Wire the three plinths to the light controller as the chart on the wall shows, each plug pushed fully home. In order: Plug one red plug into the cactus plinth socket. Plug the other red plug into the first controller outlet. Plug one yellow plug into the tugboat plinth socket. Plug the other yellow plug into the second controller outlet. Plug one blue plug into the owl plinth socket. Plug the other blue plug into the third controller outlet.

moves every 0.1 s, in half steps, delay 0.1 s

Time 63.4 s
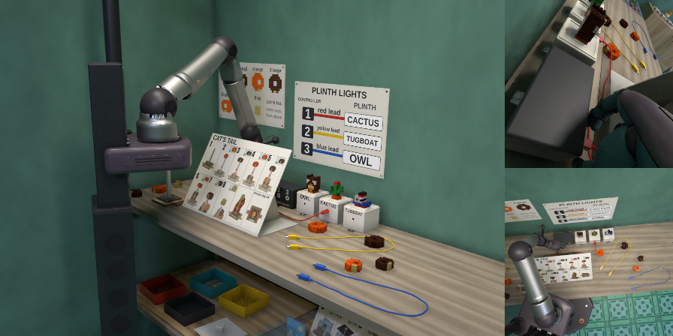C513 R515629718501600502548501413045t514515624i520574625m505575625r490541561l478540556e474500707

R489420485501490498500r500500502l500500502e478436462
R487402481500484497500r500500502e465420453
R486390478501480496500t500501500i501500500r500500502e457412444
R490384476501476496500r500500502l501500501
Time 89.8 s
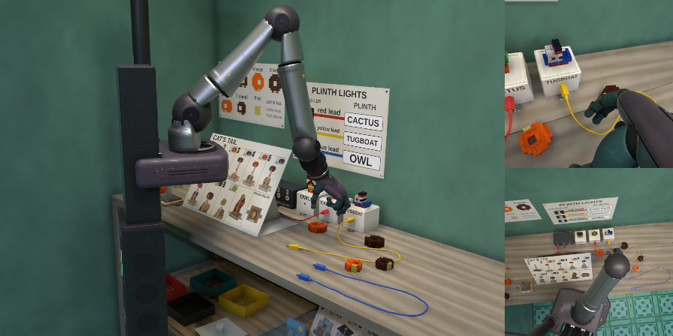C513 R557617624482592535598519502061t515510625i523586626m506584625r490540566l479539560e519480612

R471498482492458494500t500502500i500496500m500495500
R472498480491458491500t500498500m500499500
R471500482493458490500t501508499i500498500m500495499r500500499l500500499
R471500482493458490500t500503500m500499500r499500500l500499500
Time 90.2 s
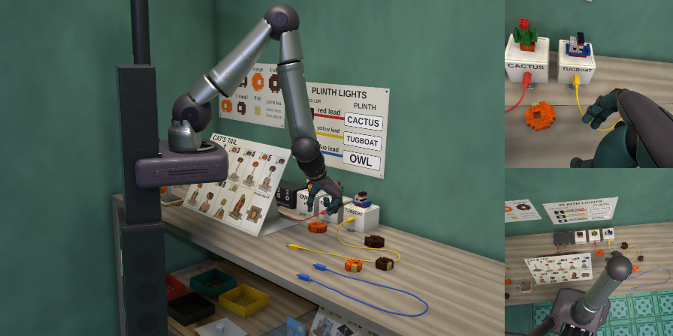C513 R552617621478595524595515526047t515515625i523578626m506577626r490540566l479539560e519480610

R470500481494458491500t500509499i500494499m500494499r500500499l500500499
R470500481494458491500t500498500i500499500m500501500r500500501l500500501
R470502481495458489500t500498500
R470502481495458489500
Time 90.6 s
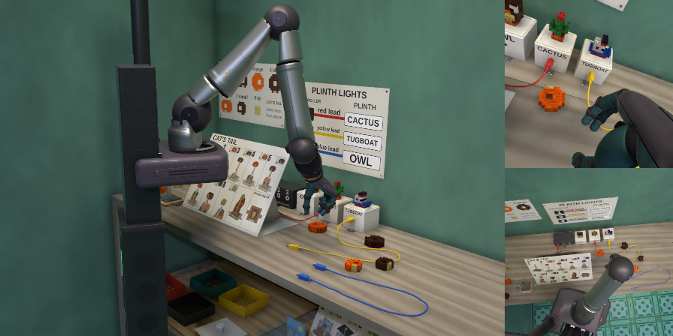C513 R547617617479597514586511550037t515522624i523574625m506573625r490540566l479539559e519480608

R470504481495458489500
R470504481498458489500r500500499
R468504479498458489500
R469506478498458489500
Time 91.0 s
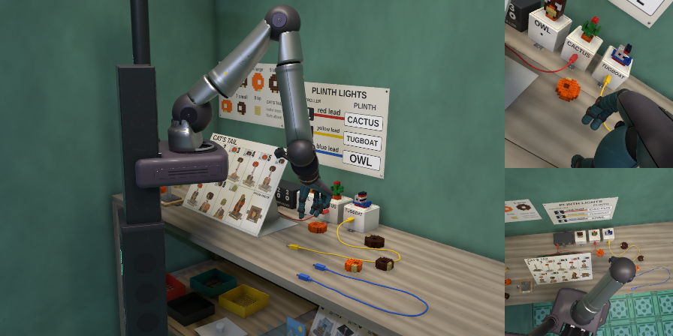C513 R542618613483598507570507571042t515518624i523575626m506576625r490540567l479539560e520481605

R469508478498458489500
R468510479501458488500
R469510478501460488500
R472514480501464488500
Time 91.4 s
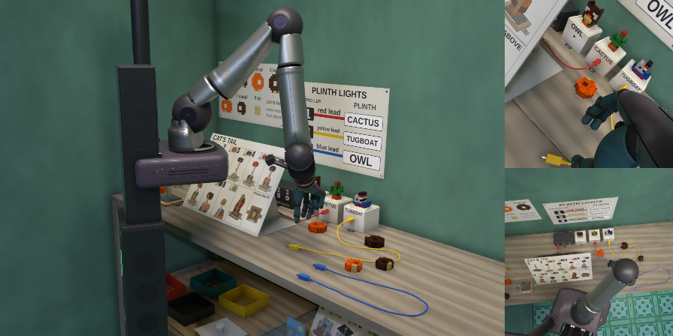C513 R536619609489599502550503587042t515518624i523575626m506576625r490540566l479539560e521482602

R478516486501470491500
R484522491501482496500
R491524496501490498500
R496518499
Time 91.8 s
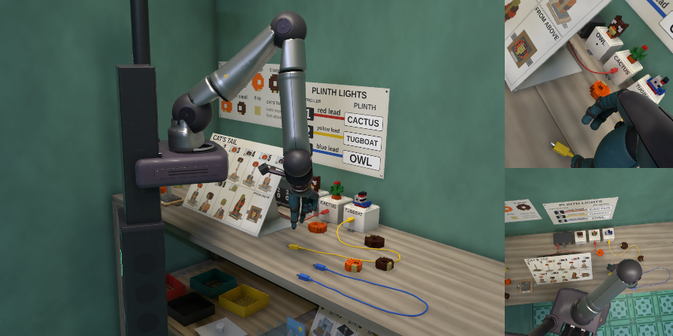C513 R533622607495600501532500595042t515518624i523575626m506576625r490540566l479539560e523486599

hold
R498502499
R498500499
hold
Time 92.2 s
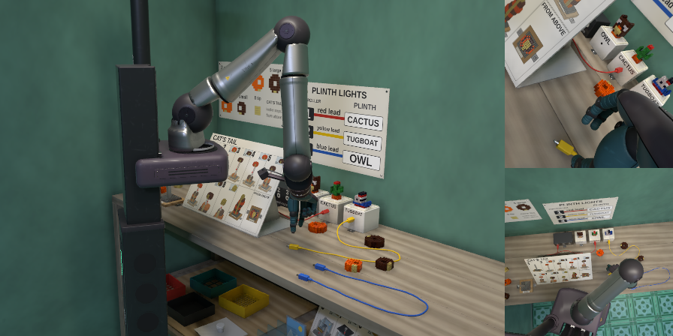C513 R532625606495600502530500595042t515518624i523575626m506576625r490540566l479539560e525488598

R498504499500502500500t500505500i500494500m500495500
R500526500500506500500
R499550502500508500500i500494500
R496566502500508500500t500504500i500494500m500495500
R494564501t500504500i500494500m500495500
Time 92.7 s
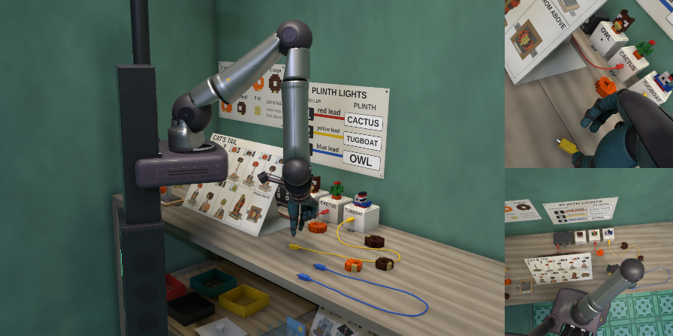C513 R532629606495600502533500594033t515523624i523570626m506571625r490540566l479539560e528492597

R496550499t500504500i500494500
R496534499t500504500i500494500m500495500
R497518500t500504500i500494500m500495500
Rt500504500i500494500
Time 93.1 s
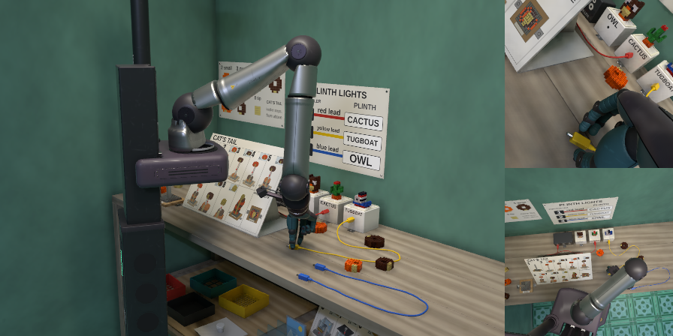C513 R532639607495600502535500594022t515527624i523563626m506566625r490540566l479539560e533501593

Rt500504500i500494500m500495500
Rt500504500i500493499m500495500
Rt500505500i500493499m500495500
Rt499500500i500499499m500495500
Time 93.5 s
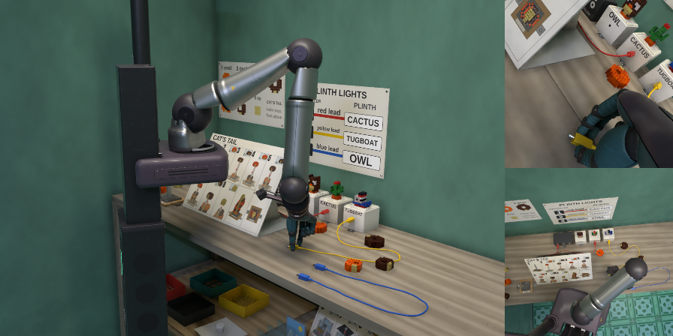C513 R532640607495600502535500594012t515531625i524556626m506560625r490540566l479539560e533502593

Rm500498500
Rt501512497i498494498m500497498r500500499l500500499
Rt502522493i498489497m500493496r500500497l500500497
Rt503529489i497486495m499490494l501500497
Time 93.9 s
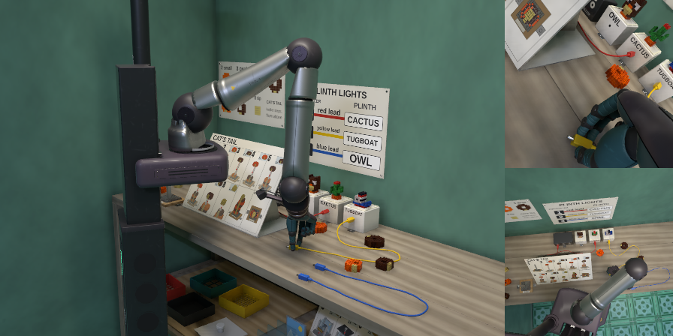C513 R532640607495600502535500594010t515531625i524555625m506557625r490540566l479539560e533502593

Rt503527489i497486494m499489494r500500497
R500498500i496485493m499488494r500500497l501501497
R500488500
R500472500t504526490r500500497
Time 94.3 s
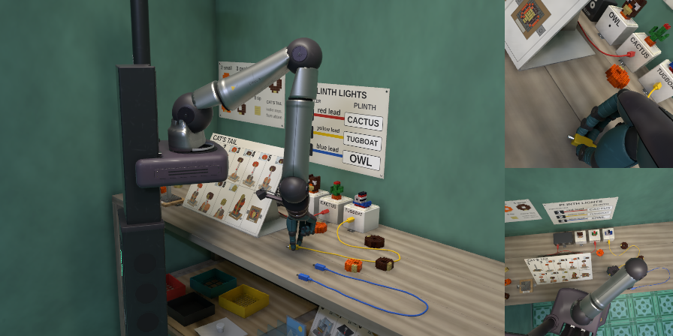C513 R532639607495600502535500594007t514533624i524554626m506557625r490540562l479540556e533502593

R504448505500502500500r500500497l500500498
R512430514500508497500
R532416528500516497500
R548410542498526496500r500501498l500501498
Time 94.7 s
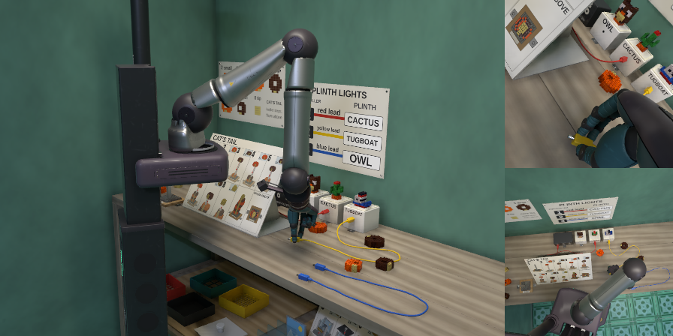C513 R533632608495600502536500593007t514533624i523554626m506556625r490540559l479540554e529494596

R560412553498532496500
R563416560500538497500
R558424559502540494500r499501499l500501499
R549430558505542494500
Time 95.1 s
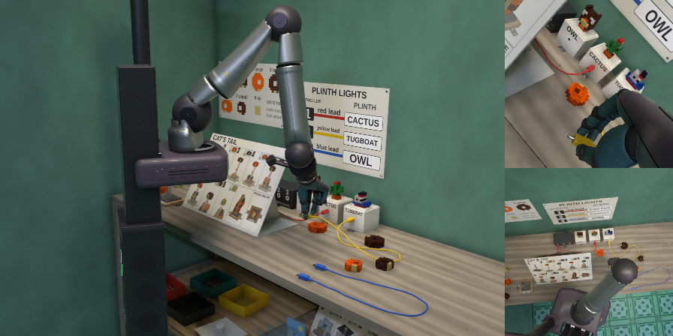C513 R543616616498600501553500585007t514533624i523554626m506556625r490541557l478541552e518479605

R538438553506542492500
R529444548509542491500r500502499
R523450546510540490500
R519454546509540487500
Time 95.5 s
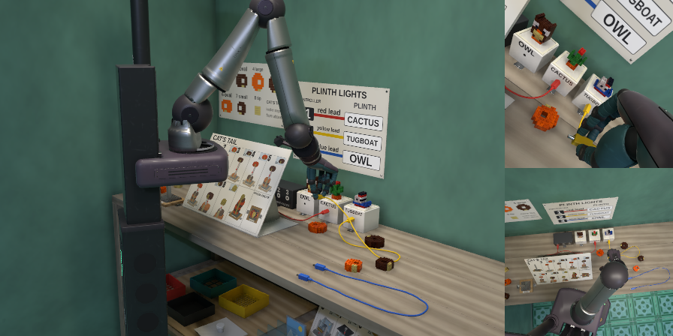C513 R552605626503600504573495568007t514533624i523554626m506556625r490542556l478542551e508471611

R514456545511540485500
R509458546511540485500
R506456546509540487500
R504456550509540487500
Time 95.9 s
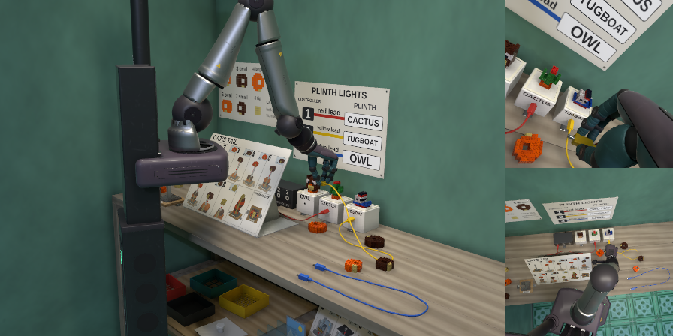C513 R555597635512599509587485547007t514533624i523554626m506556625r490543556l478542551e501466618

R500452554509540487500
R495450561511540488500
R490444569513542489500
R482442576516542492500
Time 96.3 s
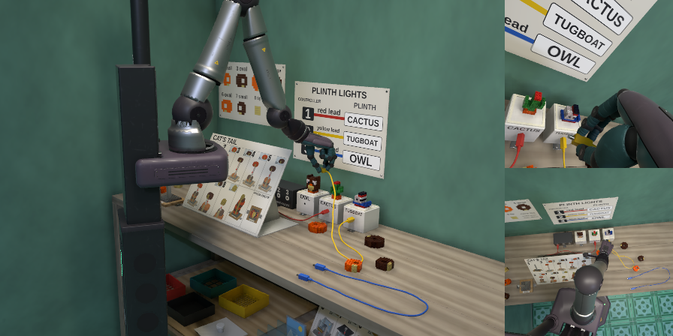C513 R556588645522597511594476523007t514533624i523554626m506556625r490543556l478542551e490462628

R475440583517538493500
R470442589519536494500
R460456592518536498500
R455472593516538502500
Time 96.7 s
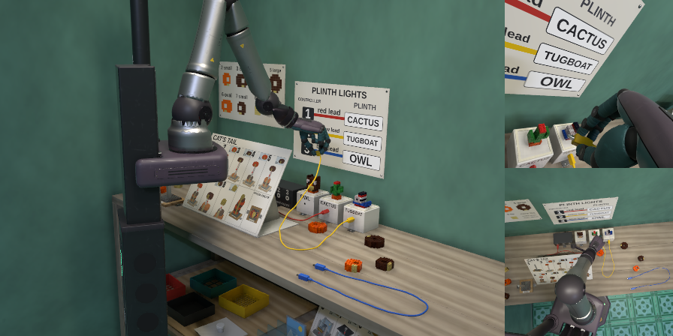C513 R553577660530594514595470498007t514533624i523554626m506556625r490543556l478542551e475459634

R450500590514540505500
R446524585509542509500
R445548576506542512500
R444562571502542514500
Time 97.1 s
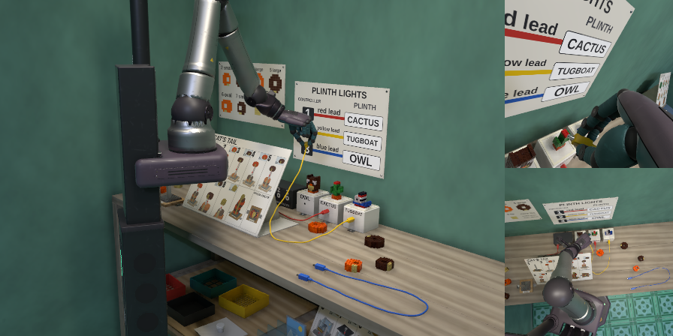C513 R545576677532593515592473472007t514533624i523554626m506556625r490543556l478542551e470461642

R444578563500540517500
R445588559500540520500
R446596555499538522500
R448598551501538523500e528572584
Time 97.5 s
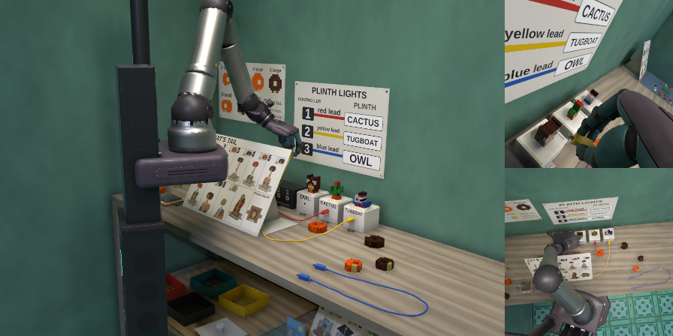C513 R535589690526596508584481449007t514533624i523554626m506556625r490543556l478542551e473470658

R450600548502536521500
R450600548503534520500
R453604545503532520500
R457604543503530520500
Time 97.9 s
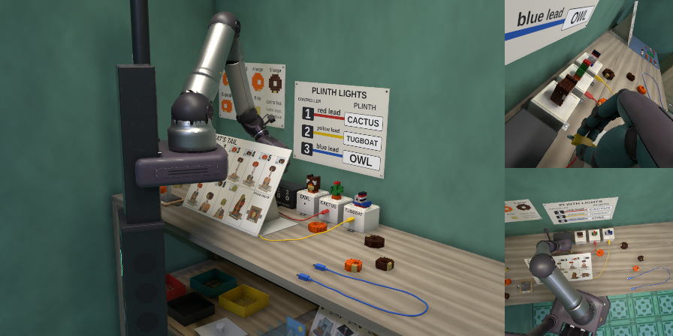C513 R525607699515599504572492431007t514533624i523554626m506556625r490543556l478542551e478483673

R468596531504522515500
R481584516e513570539
R492564504503504502500e503552530
R496546499502502501500e499538522
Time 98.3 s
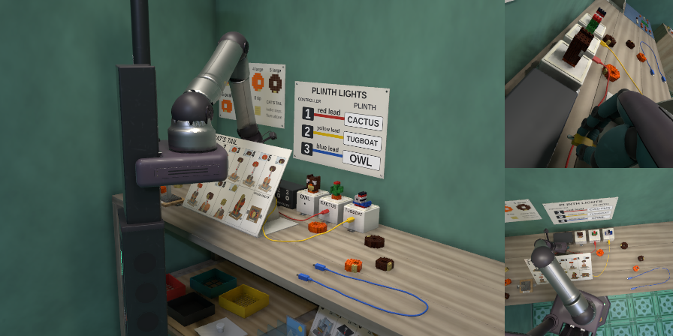C513 R519625706506600504561499421007t514533624i523554626m506556625r490543556l478542551e484498682

R500524497
hold
hold
hold
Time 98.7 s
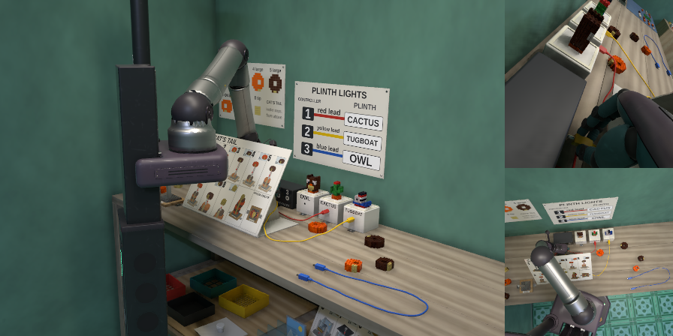C513 R519632706506600504561500420007t514533624i523554626m506556625r490543556l478542551e484503685

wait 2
R501498498501498498500
R504498501502496497500
R506496505
R508496506
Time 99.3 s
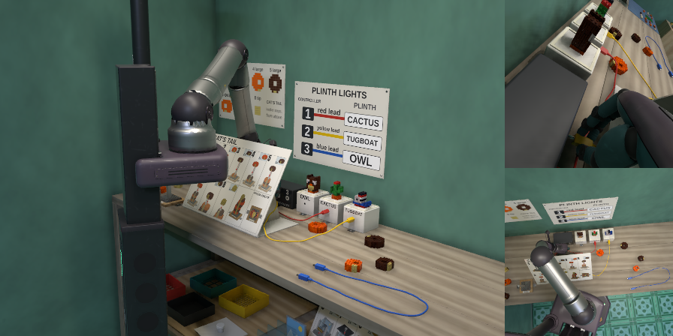C513 R520632706507600505562500421007t514533624i523554626m506556625r490543556l478542551e483502685

R508498506
R508500503
R505500504m500489495
R503498502
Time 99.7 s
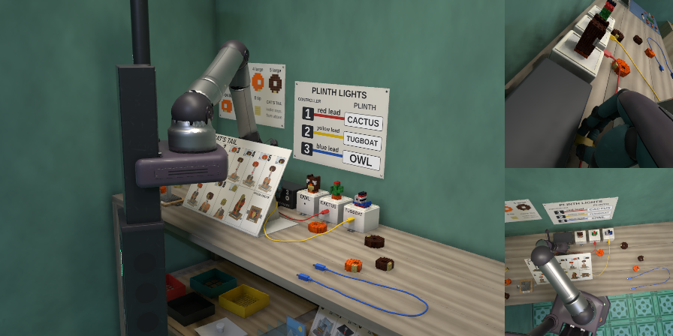C513 R521632707507600505562500422007t514533624i523554626m506556625r490543556l478542551e484503685

hold
hold
R500500503501504498500t506536482i496479490m498484491
R502500504501508498500t507540479i495477489m498482490
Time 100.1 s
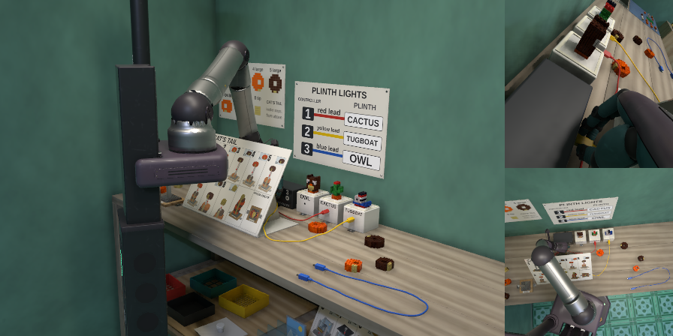C513 R522631707507600505562499421007t514533624i523554626m507556625r490543556l478542551e484503685

R502500504501512498500t507541479m497481490
R503498502501512498500m498480489
R503498502m499481489
Rt509541479m498480489
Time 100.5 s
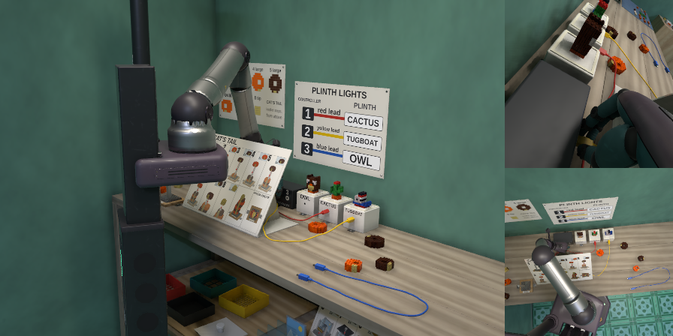C513 R522632707508600504556499417006t513534624i525553626m506557625r490543556l478542551e485504685

R502498504
R502498504502500501500
hold
hold
R502498504501506498500
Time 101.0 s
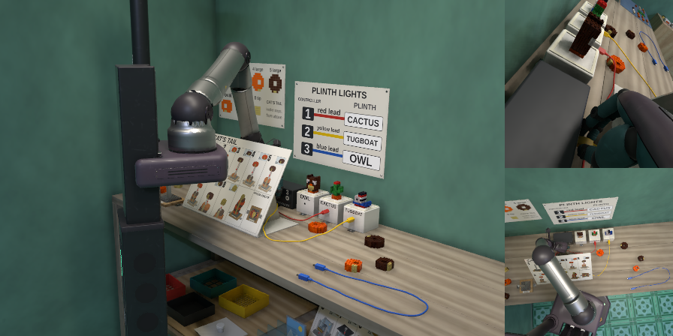C513 R522632708508600504556499417006t513534624i525553626m506557625r490543556l478542551e486505685

R501498506501512498500t511541478
R499500504501516498500
R499500504501514498500
R500500503501510498500
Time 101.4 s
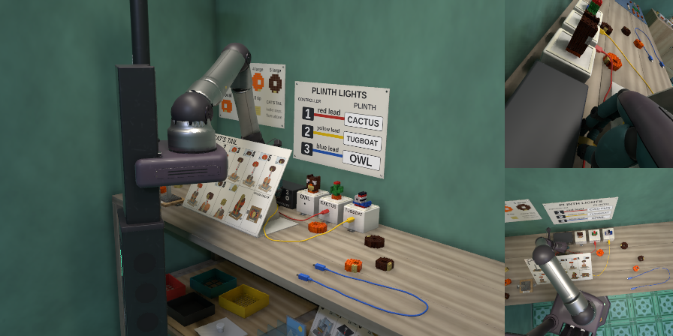C513 R522632708509600504551499414006t513534624i525553626m506557625r490543556l478542551e486505685

hold
R505498504
R506498505
R509498509
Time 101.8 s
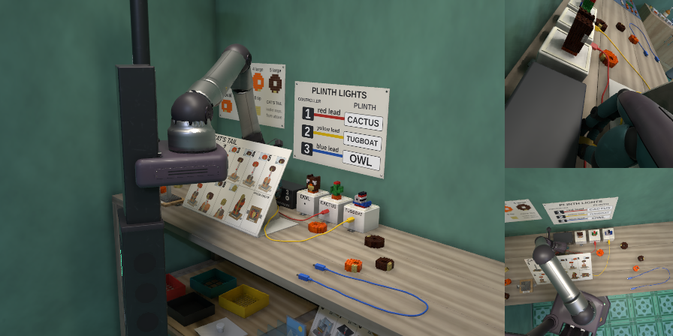C513 R521632708509600503547499412006t513534624i525553626m506557625r490543556l478542551e486506685

R510498510
R513498512503500500500
R513498512
R515498513t513540478i493477488m499479488
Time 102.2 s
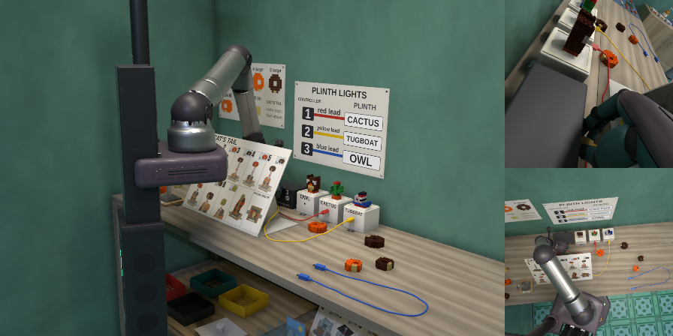C513 R522632709509600503547498412006t512534624i525553626m506557625r490543556l478542551e487507685

R515498513
Rt508540478i494478489m499480488
hold
hold
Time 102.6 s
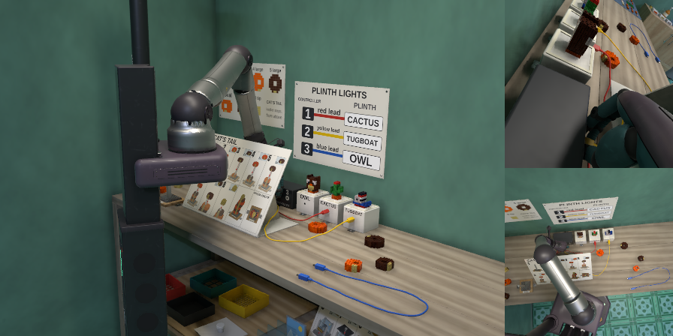C513 R523631709509600503547499412006t512534624i524553626m506557626r490543556l478542551e488507685

hold
hold
R502500504t505521492i498488495m499489494
R499500502t501500500i500499500m500499500
R496500499t500498500i500502500m500502500
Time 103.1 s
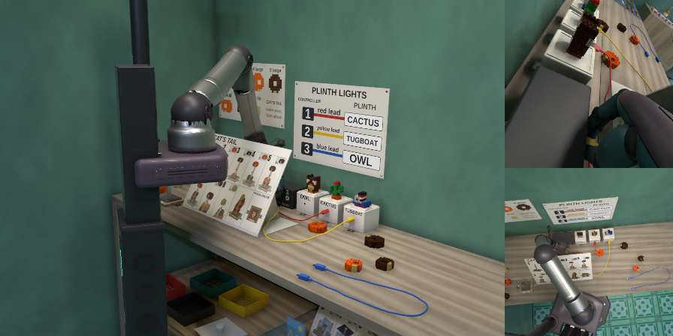C513 R523631709509600503547499412006t510535623i523554626m506558626r490543556l478542551e488507685

R494498495t500496500i500504500m500504500
R494494495t502491500i500513499m500510499r500499502l500499501
R492488494t504481500i500520499m500520499r500498506l501498505
R490474493t504487501i500518499m500514500r500499504l500499503e487478493
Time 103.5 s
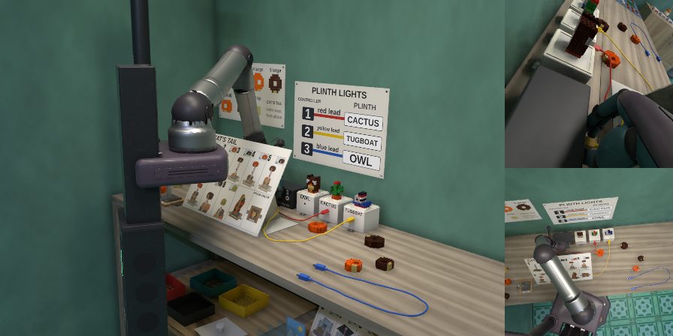C513 R523631709509599504547499412016t510530624i523559626m506563625r490543556l478542551e487506685

R493458490500498500500i500510499m500507500r500498504l501499505e487466488
R500440483497492500500t502499500i501502500m500499500r500499505l500499504e486450478
R511428471494484501500t501501500
R527422463490474500500r500501503l500499502
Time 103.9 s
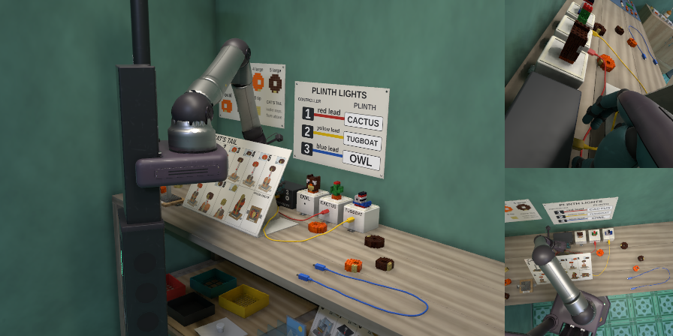C513 R522625708509600504548499412044t514517624i523576625m506577625r490540562l478540557e485500683

R541422453487466501500r500500502l501500501
R554426445487462498500l501500501
R563430437489460495500
R569432429494460491500e487436446
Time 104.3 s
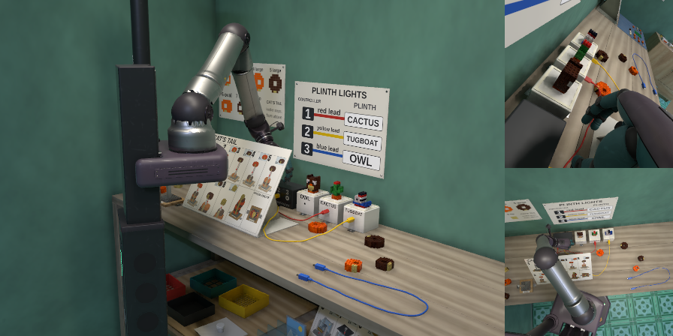C513 R528611700508600499564494424043t515518624i524576625m506576625r490540566l479539559e485488675

R571436423497462488500
R573440417501464486500
R573446412503464485500
R570452407505462486500
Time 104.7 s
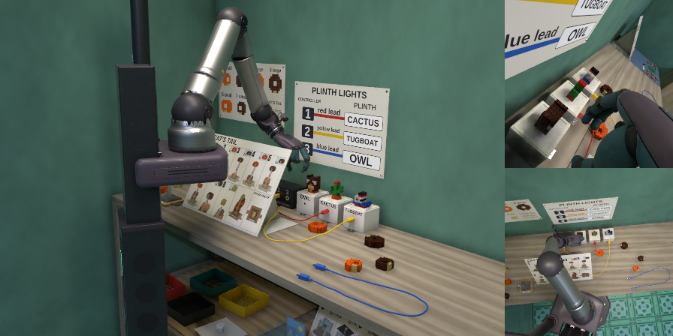C513 R542600687515599499580487442043t515518624i524576625m506576625r490540566l479539559e483477664

R560462400505462489500
R546476400506462492500
R533486403504464495500
R525496404504466498500e534480436
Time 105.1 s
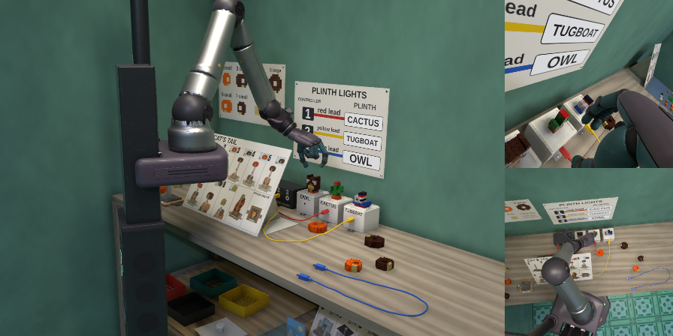C513 R554592670522597507591483462043t515518624i524576625m506576625r490540566l479539559e481469654

R518502404503466500500e555482417
R513508403502466501500e565486404
R507512401500464503500e567490398
R503516401500462503500e565496389
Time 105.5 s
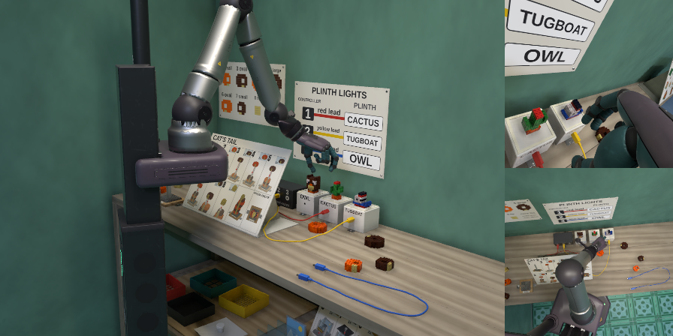C513 R557593653520597512597483481043t515518624i524576625m506576625r490540566l479539559e489466641

R497522394501460506500e564504381
R495528390501460506500e559510375
R494530385498460506500
R491534383496458505500
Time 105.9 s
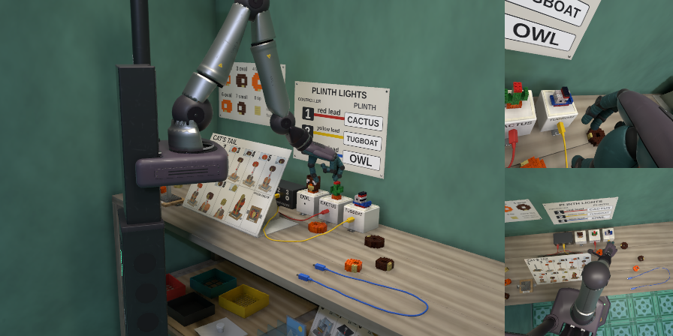C513 R558597635513598516599486504043t515518624i524576625m506576625r490540566l479539559e500466621

R488536380496458505500
R485538381494458505500
R484540382494458505500
R481542383492458504500e521538416
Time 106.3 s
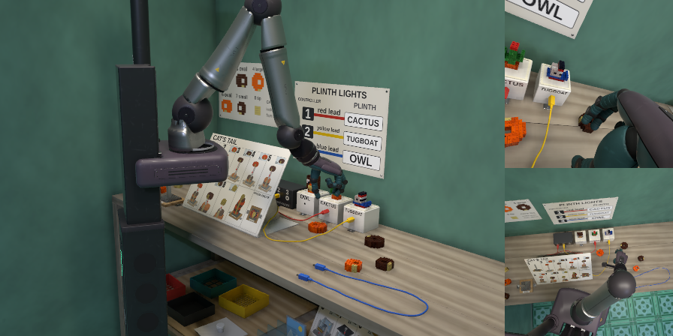C513 R556603614506599516595490529043t515518624i524576625m506576625r490540566l479539559e507471598

R478544383492458504500
R476546386489458505500
R475548388489460505500
R475548388489460502500
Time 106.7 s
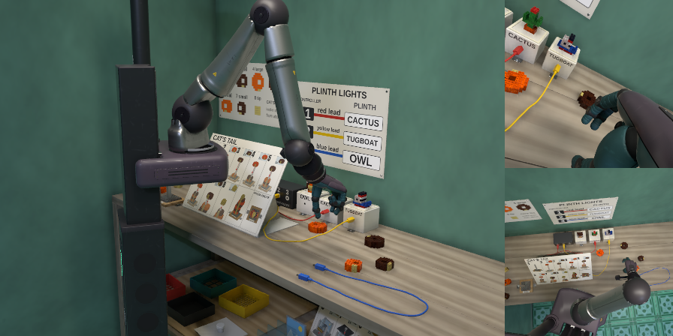C513 R552611593500599512585494553043t515518624i524576625m506576625r490540566l479539559e511478584

R478546400490464500500
R481542417492470501500
R487538446494480501500
R491534471
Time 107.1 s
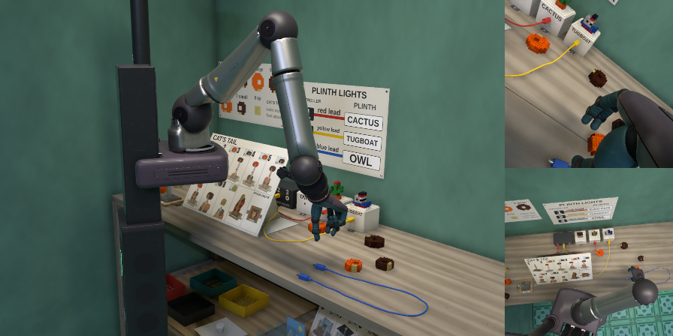C513 R548620574497600505571498571043t515518624i524576625m506576625r490540566l479539559e516487576

R495524489498496499500
hold
hold
hold
